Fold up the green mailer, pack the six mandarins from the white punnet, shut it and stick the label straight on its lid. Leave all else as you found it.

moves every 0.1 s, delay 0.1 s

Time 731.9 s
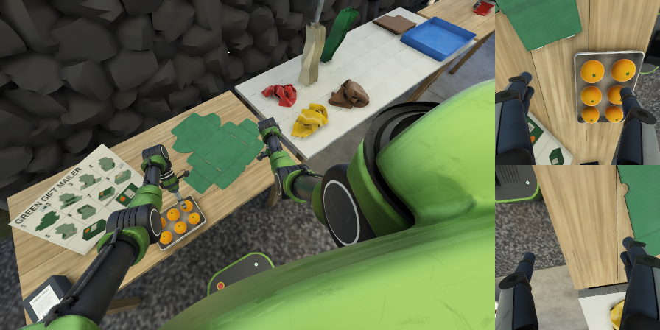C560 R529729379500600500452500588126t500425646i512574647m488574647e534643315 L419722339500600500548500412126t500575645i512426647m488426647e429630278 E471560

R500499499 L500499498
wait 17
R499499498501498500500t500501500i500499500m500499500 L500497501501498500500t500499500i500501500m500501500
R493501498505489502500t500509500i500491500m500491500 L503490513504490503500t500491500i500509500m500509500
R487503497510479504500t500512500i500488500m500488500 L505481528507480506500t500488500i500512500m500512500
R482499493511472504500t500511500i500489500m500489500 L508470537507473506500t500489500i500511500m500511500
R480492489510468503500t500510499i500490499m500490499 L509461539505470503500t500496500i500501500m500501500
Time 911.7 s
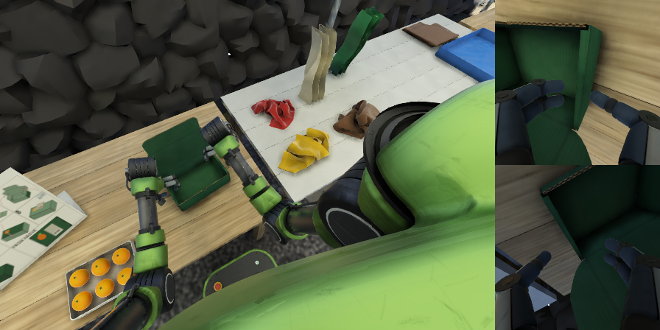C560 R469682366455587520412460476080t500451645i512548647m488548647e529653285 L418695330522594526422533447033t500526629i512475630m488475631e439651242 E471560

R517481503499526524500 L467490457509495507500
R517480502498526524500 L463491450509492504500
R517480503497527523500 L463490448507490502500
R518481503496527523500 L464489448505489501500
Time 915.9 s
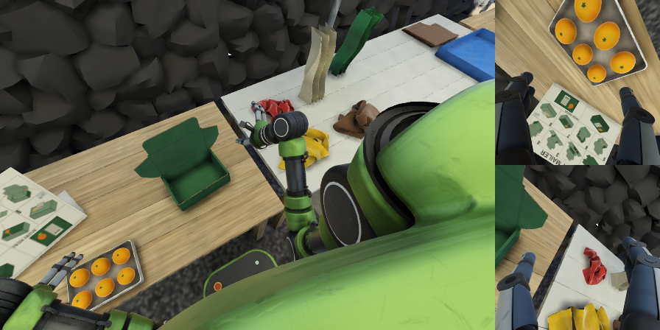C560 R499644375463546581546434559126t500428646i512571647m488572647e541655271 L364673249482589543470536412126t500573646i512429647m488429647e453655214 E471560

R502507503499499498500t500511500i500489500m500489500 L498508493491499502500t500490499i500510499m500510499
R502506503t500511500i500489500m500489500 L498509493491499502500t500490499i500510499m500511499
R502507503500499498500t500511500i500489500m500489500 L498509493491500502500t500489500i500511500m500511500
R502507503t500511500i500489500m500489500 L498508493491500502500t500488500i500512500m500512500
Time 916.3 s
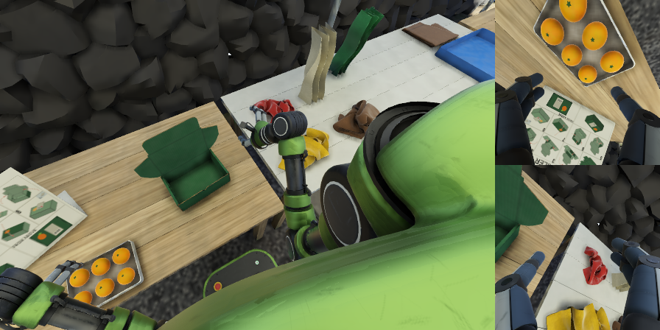C560 R500647377463548580544433560093t500445646i512554647m488554647e541655272 L363677246479593531470524408094t500557645i512445646m488445646e453655213 E471560

R502507503499499498500t500511500i500489500m500489500 L499508493491500502500t500499500i500501500m500502500
R502507503t500511500i500489500m500489500 L499508494491499502500t500496500i500503500m500504500
R502507503499499498500t500511500i500488500m500489500 L499508495491499502500t500497500i500503500m500503500
R502508503t500511500i500488500m500488500 L498508495491499502500i500505500m500505500
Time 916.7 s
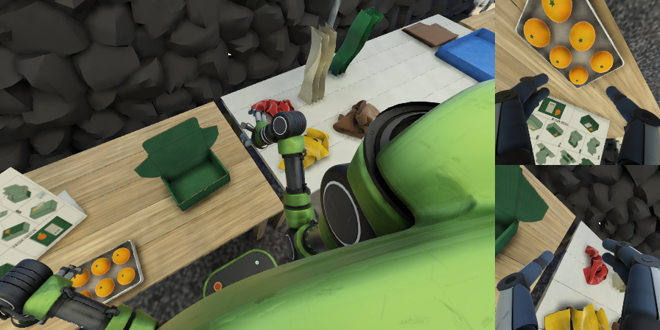C560 R500649378463549579542433561070t500456646i512543647m488543647e541655272 L363679244477595521470514406085t500552646i512450647m488450647e453655213 E471560

R502507503500499498500t500512500i500488500m500488500 L499507495491500502500t500496500i500504500
R502507503t500512500i500488500m500488500 L499507495491500502500
R502507503499498498500t500502499i500498499m500498499 L499507496492499502500t500493500i500505500m500505500
R502507503t500506499i500495499m500495499 L499507496492499502500t500499500i500501500m500501500
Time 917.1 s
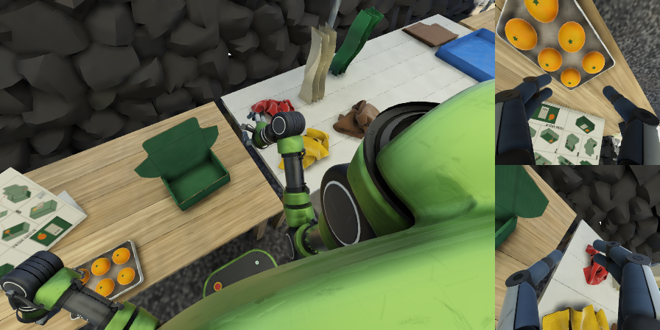C560 R500652379463550578540432562043t500469646i512529647m488530647e541655273 L362682242475596510470502405076t500547646i512454647m488454647e452655212 E471560

R502507503t500501500i500499500m500499500 L499507496491499502500
R503507503499499499500t500505500i500496500m500496500 L499507495491500502500t500502500
R503507503499499498500t500507498i500494499m500494499 L499507495491499502500
R503506503t500501500i500499500m500499500 L499507495491499502500
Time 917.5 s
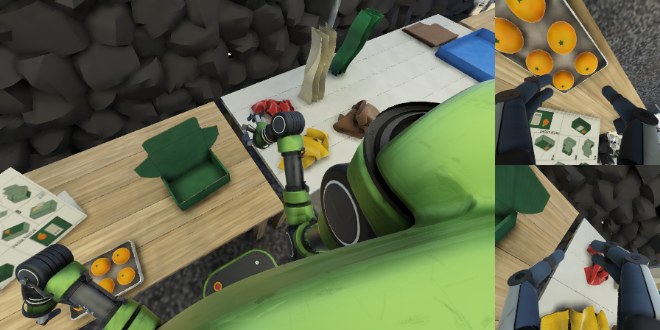C560 R501655381463552577537433564036t500474645i512526646m488527646e541655274 L361685240472596498471490405073t500546646i512455647m488456647e452655212 E471560

R503507503499499498500t500504499i500497499m500497499 L499506496491499502500
R503507503t500498501i500501501m500501501 L499506497491499502500
R503507503499498499500t500502500i500498500m500498500 L499506497491499502500
R503507503499498499500t500498501i500501501m500500501 L499506496491499502500
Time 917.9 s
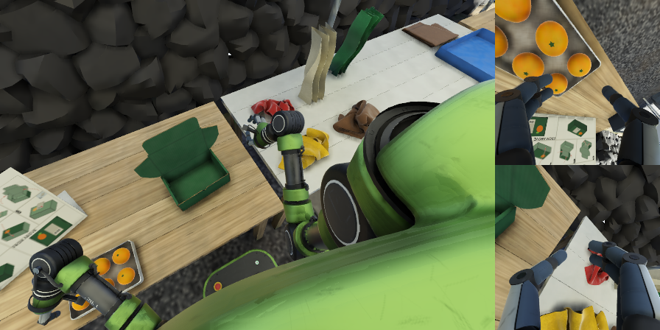C560 R502658382463554576535433565033t500475645i512525646m488525646e541655275 L361688239470594487473478406074t500546646i512455647m488456647e450655212 E471560

R503507503 L499506496492499502500
R503507503500499498500i500501500 L499506496492499502500
R503506503500499498500 L499505497492499502500
L500503497
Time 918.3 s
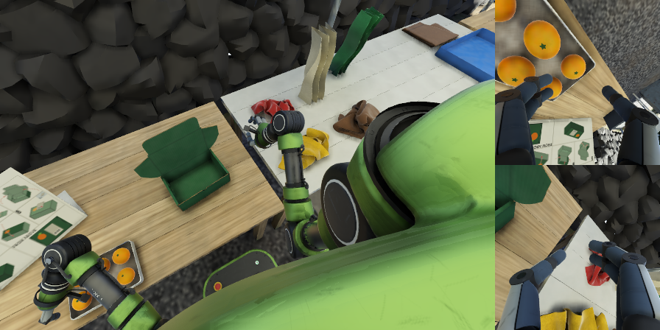C560 R503660383462555575533432566034t500474645i512525647m488525647e541655276 L360690238468592478474469408074t500546646i512455647m488456647e449655213 E471560

hold
L501500499499500500500
hold
hold
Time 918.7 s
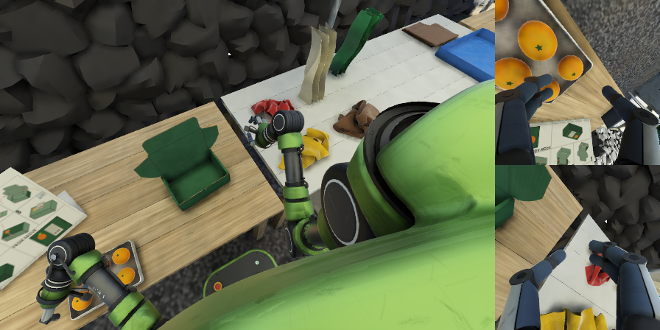C560 R503661384462555574532432566034t500474646i512525646m488525647e541655277 L360690237468591474475465410074t500546646i512455647m488456647e449655213 E471560

R500500499
hold
L500500498
hold
L501500497
hold
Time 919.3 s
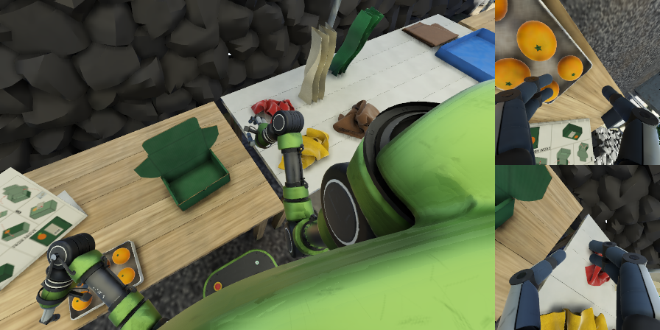C560 R503661384462555574532432566034t500474646i512525646m488525647e541655276 L360690237468591474475465410074t500546646i512455647m488456647e449655213 E471560

hold
hold
L498511498500501499500
L495523497499502497500
L494532495498502496500
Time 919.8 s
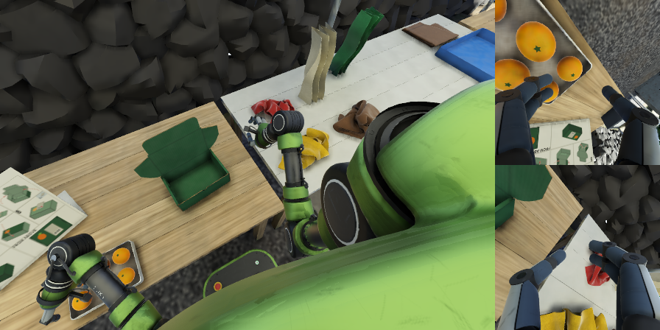C560 R503661384462555574532432566034t500474646i512525646m488525647e540655276 L360692237468591474474465410074t500546646i512455647m488456647e449655213 E471560

L494534495498502496500
L494534495498502496500
L494531495498502496500
L496521496
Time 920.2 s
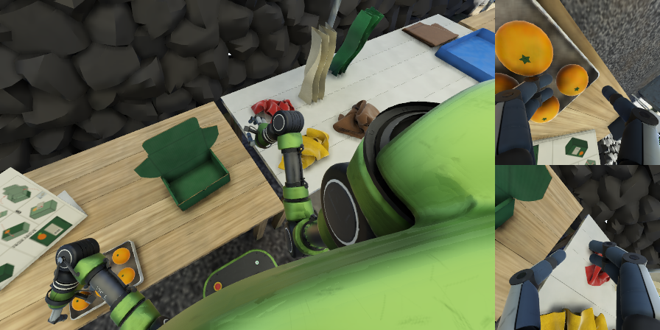C560 R503661384462555574532432566034t500474646i512525646m488525647e541655276 L357705235472592472470464412074t500546646i512455647m488456647e447655215 E471560

hold
L501505498500501500500
L501504498i500497501
hold
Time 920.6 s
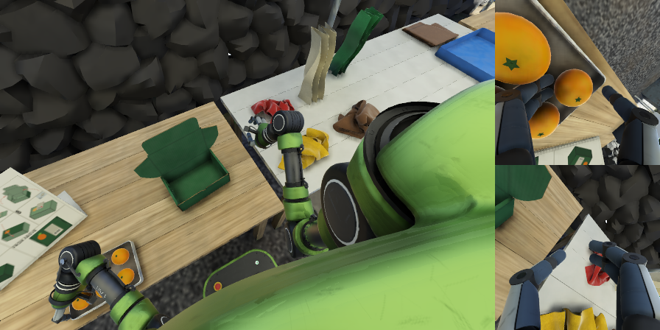C560 R503661384462555574532432566034t500474646i512525646m488525647e540655276 L356708235474592472468465412072t500546646i512458646m488456647e446655215 E471560

Lt500499500i500501501m500502500
Lt500490500i500510501m500510500
Lt500488500i500512501m500512500
Lt500488500i500512501m500512500
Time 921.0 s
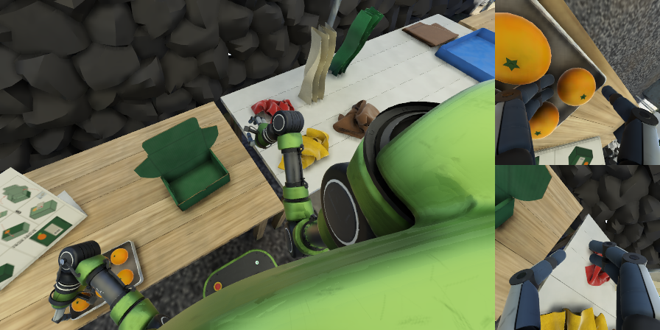C560 R503661384462555574532432566034t500474646i512525646m488525647e540655276 L356708235474593473468465412068t500544646i512460646m488458647e446655215 E471560

Lt500488500i500498501m500512500
Lt500497500i500500501m500504500
Lt500497499i500503500m500501500
Lt500493498i500507499m500504499
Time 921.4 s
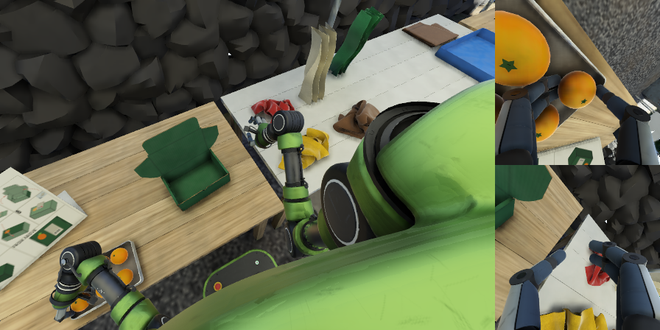C560 R503661384462555574532432566034t500474646i512525646m488525647e540655277 L357708234474592472468464412049t500534646i512468646m488468647e447655215 E471560

Lt500491497i500508498m500506498
Lt500491498
Lt500490498i500510498m500508498
L501489500i500509499m500507499
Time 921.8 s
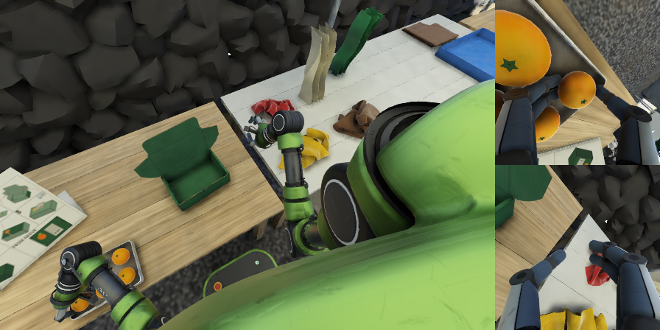C560 R503661384462555574532432566034t500474646i512525646m488525647e541655276 L357709234474592472468464412047t500533645i512469646m488469646e447655215 E471560

L502474501
L502461502
L503457504
L511463516500506499500
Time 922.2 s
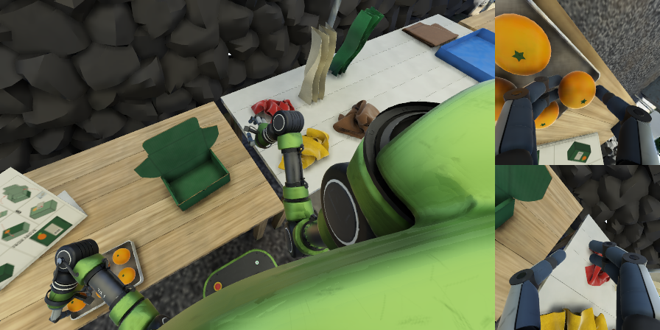C560 R503661384462555574532432566034t500474646i512525646m488525647e541655276 L357702235473592472468464412046t500533645i512470646m488469646e447655215 E471560

L521474533501513498500
L530484548502520496500
L535489555503523496500
L537492558503524496500
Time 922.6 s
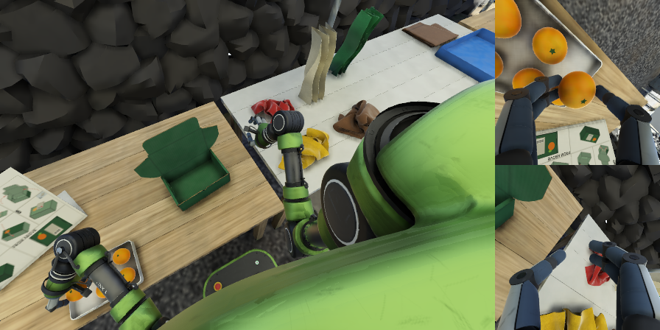C560 R503661384463555574532432566034t500474646i512525646m488525647e541655277 L365690248472593478453466419046t500533645i512470646m488469646e448655212 E471560

L537494559503524496500
L537495560503524496500
L536496560503523496500
L536496560502522496500
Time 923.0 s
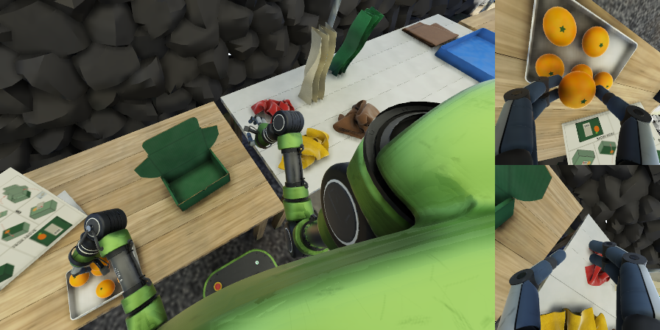C560 R503661384463555574532432566034t500474646i512525646m488525647e540655276 L378688269471595489429471435046t500533645i512470646m488469646e447655212 E471560

L536496560502521495500
L537495560502520494500
L536494560502519494500
L537493560501518494500
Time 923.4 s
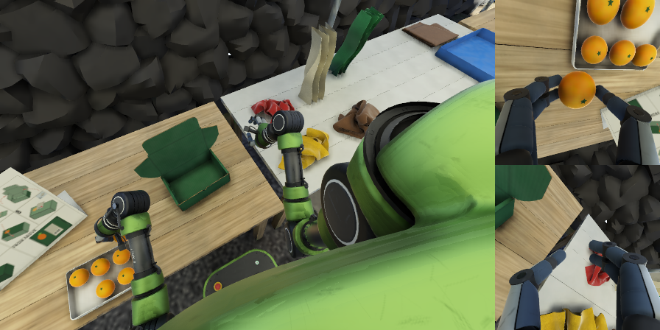C560 R503661384463555574532432566034t500474646i512525646m488525647e540655276 L391687291475597498414476455046t500533645i512470646m488469646e443655221 E471560

L537493560499517495500
L538494559498516495500
L539495559498516496500
L539495559498514496500
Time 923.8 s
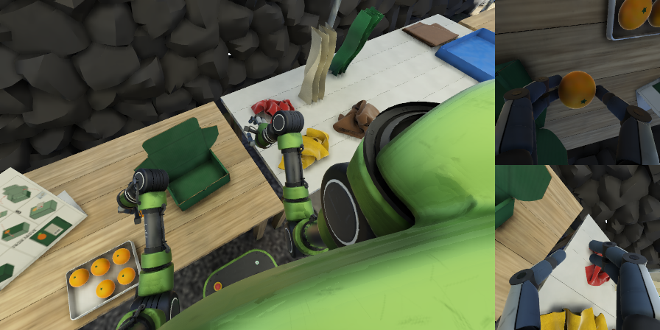C560 R503661384463555574532432566034t500474646i512525646m488525647e540655276 L402685310480598500406480472046t500533645i512470646m488469646e442654232 E471560

L539495558497513496500
L537500558497511497500
L535508557497511497500
L526516546498509498500
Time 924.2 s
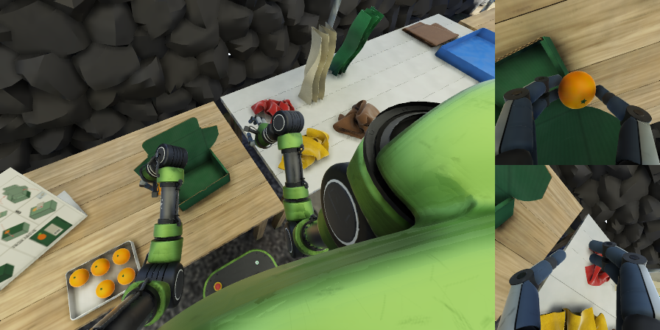C560 R503661384463555574532432566034t500474646i512525646m488525647e540655276 L418684334484599499402484491046t500533645i512470646m488469646e445647253 E471560

L516522530499506499500
L507526514
L502528504
L499529499
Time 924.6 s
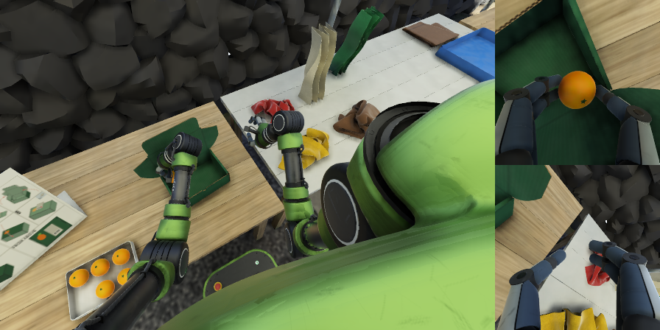C560 R503661383462555574532432566034t500474646i512525646m488525647e540655276 L424691344485599498401485498046t500533645i512470646m488469646e446644259 E471560

L498530498
L498530498
L498529499
L499521499
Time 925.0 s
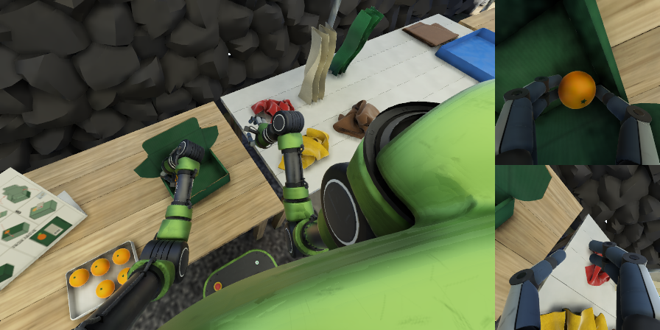C560 R503661384462555574532432566034t500474646i512525646m488525647e540655276 L424702345485599498401485498046t500533645i512470646m488469646e446644260 E471560

hold
hold
L500500498
hold
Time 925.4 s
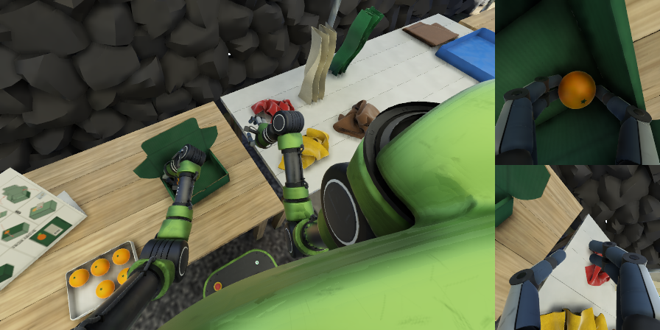C560 R503661384462555574532432566034t500474646i512525646m488525647e540655276 L423708345485599498401485498046t500533645i512470646m488469646e446644260 E471560

Lt500491499i500509498
Lt500496499i500504499m500503499
Lt500501500i500499500m500499500
Lt500502500i500498500m500498500
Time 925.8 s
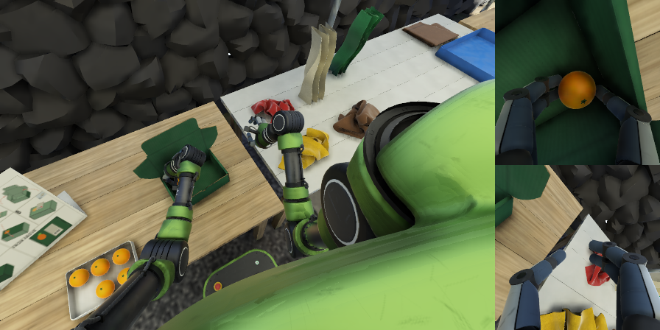C560 R503661384462555574532432566034t500474646i512525646m488525647e540655276 L423708345485599498401485498048t500534645i512469646m488469646e446644260 E471560

Lt500503500i500497500m500497500
Lt500503500i500497500m500497500
hold
Lm500498500
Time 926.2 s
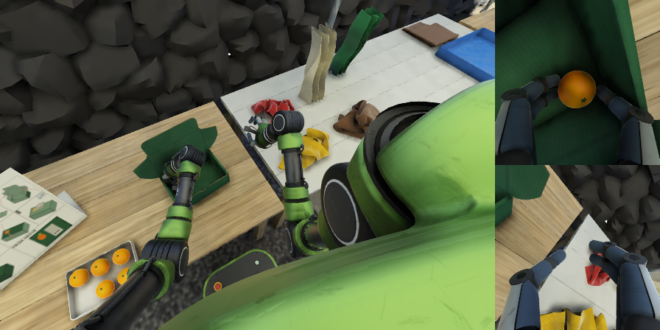C560 R503661384462555574532432566034t500474646i512525646m488525647e540655276 L423708345485599498401485498054t500537645i512466646m488466646e446644260 E471560

hold
L500491499
L500478499
L501467499t500499500
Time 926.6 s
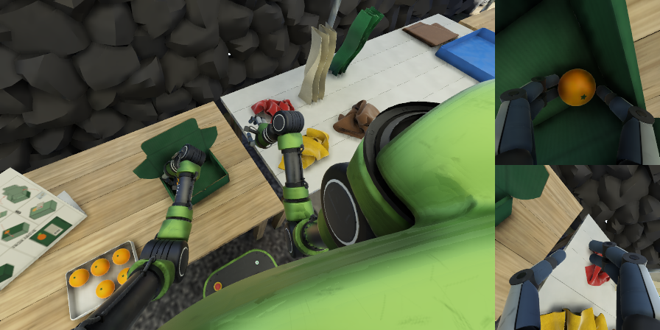C560 R503661384462555574532432566034t500474646i512525646m488525647e540655276 L423705345485599498401485498055t500537645i512465646m488465646e446644260 E471560

L501463499i500498500m500499500
L501462499t500500501
L501462499t500501500
L501469499
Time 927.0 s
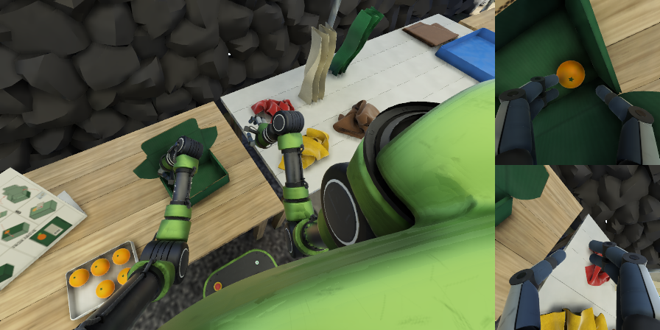C560 R503661384462555574532432566034t500474646i512525646m488525647e540655276 L424694345485599499401485498056t500537646i512464646m488464646e446645260 E471560

hold
hold
hold
hold
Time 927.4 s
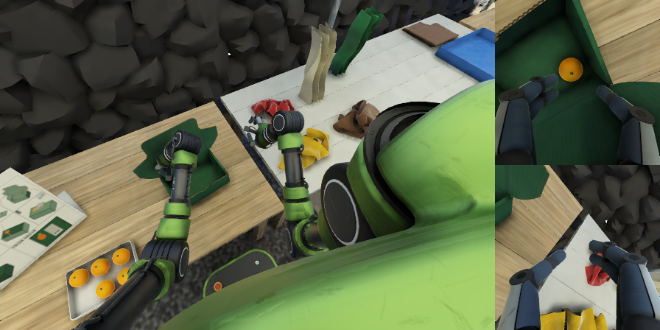C560 R503661384462555574532432566034t500474646i512525646m488525647e540655276 L424688345485599498401485498057t500538645i512464646m488464646e446644260 E471560

L483498479503494497500t500507500i500492500m500492500
L467497459507487495500t500508500i500491500m500491500
L456497442509482493500
L455498438510480494500
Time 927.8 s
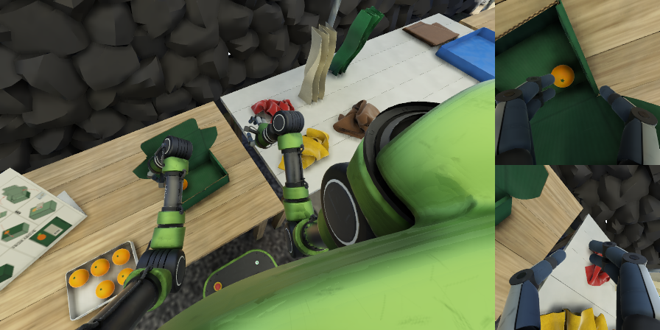C560 R503662383462555574532432566034t500474646i512525646m488525647e540655275 L417687336489599502401489488069t500544645i512457647m488457646e444647254 E471560

L456501437510479495500
L458503438511478496500
L459503438511477496500
L460502438510476495500
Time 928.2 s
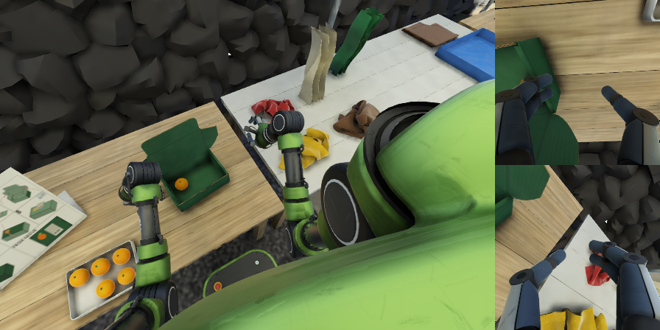C560 R503661384462555574532432566034t500474646i512525646m488525647e541655276 L400688312494599515409501458073t500546645i512455646m488455646e441654230 E471560

L460502438510476495500
L460502437510476496500
L461503436510475496500
L463503436510474496500
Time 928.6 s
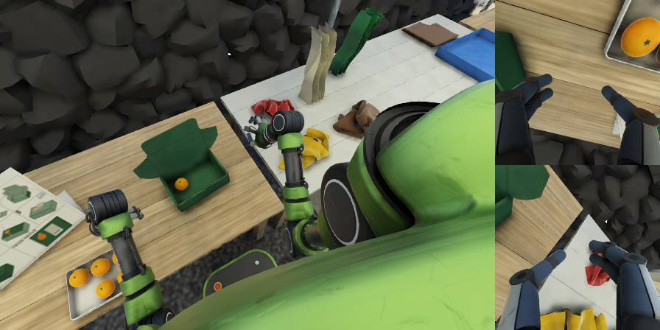C560 R503661384462555574532432566034t500474646i512525646m488525647e541655276 L387688293495597525424512437073t500546645i512455646m488455646e443655219 E471560

L464502436510473496500
L464502436509473497500
L464503436509472498500
L466504439509472499500
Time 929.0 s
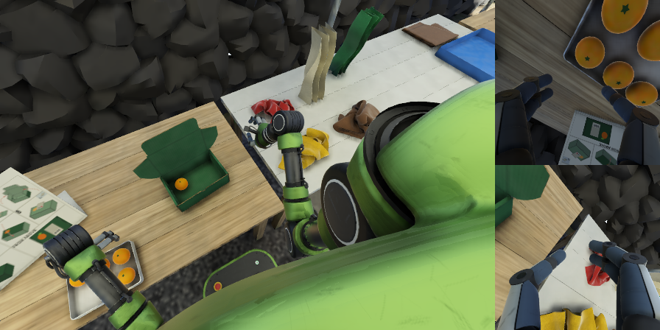C560 R503661384462555574532432566034t500474646i512525646m488525647e540655277 L373689271490593535449525418073t500546645i512455646m488455646e450655211 E471560

L477503458506480500500
L489501479503490500500
hold
hold
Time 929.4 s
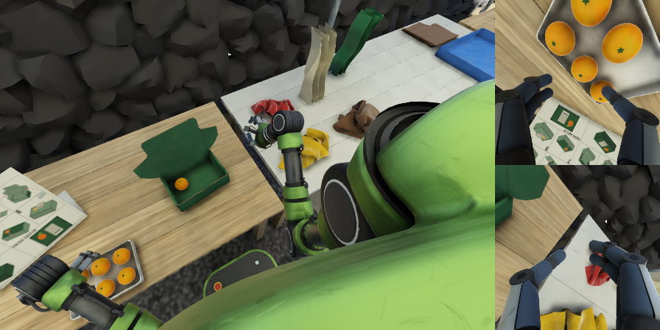C560 R503661384462555574532432566034t500474646i512525646m488525647e541655277 L366690257483590539468532411073t500546645i512455646m488455646e455654211 E471560

hold
L500512501
L499524503499500501500
L498532504
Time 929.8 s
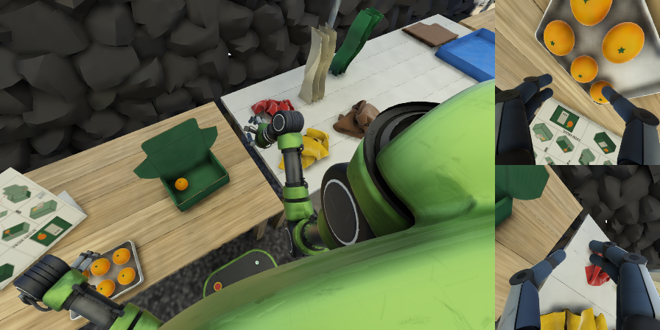C560 R503661384462555574532432566034t500474646i512525646m488525647e540655277 L365692258482591539468532411073t500546645i512455646m488455646e454654211 E471560

L498533505
L498533505500499502500
L498532505
L499522503
